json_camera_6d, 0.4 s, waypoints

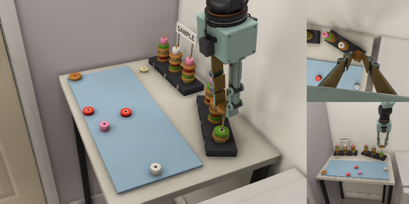R 188 1 866, 14 76 64, 42 54 -73, 45. Camera 659, 2 -81 -58
{"arm": {"position": [0.188, 0.001, 0.866], "rotation": [0.898, -0.366, 0.245, 0.419, 0.537, -0.732], "gripper": 0.045}}

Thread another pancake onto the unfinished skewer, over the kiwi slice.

{"arm": {"position": [0.188, 0.003, 0.868], "rotation": [0.898, -0.362, 0.249, 0.419, 0.537, -0.732], "gripper": 0.056}}
